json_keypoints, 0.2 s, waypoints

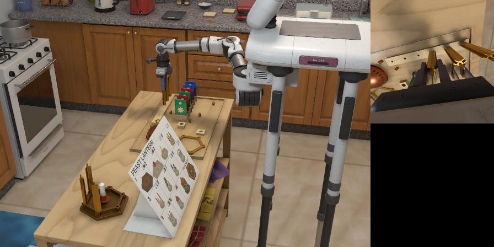R 723 -356 137, 0 -1 -100, 0 -100 1, 26. Base. Camera 51 1801 1181, 22 -84 -49, -97 -24 -2
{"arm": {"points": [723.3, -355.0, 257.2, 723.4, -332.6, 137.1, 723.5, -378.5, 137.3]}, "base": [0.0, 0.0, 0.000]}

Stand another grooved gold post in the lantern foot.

{"arm": {"points": [723.2, -354.8, 291.2, 723.4, -345.2, 171.1, 723.4, -365.9, 171.3]}, "base": [0.1, 0.1, 0.000]}
